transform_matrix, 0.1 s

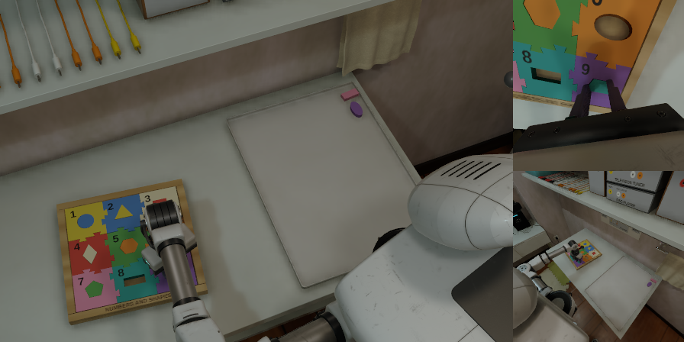R 629 271 36, 0 0 -100, 5 -100 0, 30. Base. Camera -19 538 1426, 44 -34 -83, -60 -80 1
matrix: 0.999 0.052 0.002 0.629 0.052 -0.999 0.003 0.271 0.002 -0.003 -1.000 0.036; gripper: 0.030
base: 0.000 0.000 0.000

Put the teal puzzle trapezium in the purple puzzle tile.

matrix: 0.999 0.053 0.000 0.628 0.053 -0.999 0.002 0.271 0.000 -0.002 -1.000 0.034; gripper: 0.000
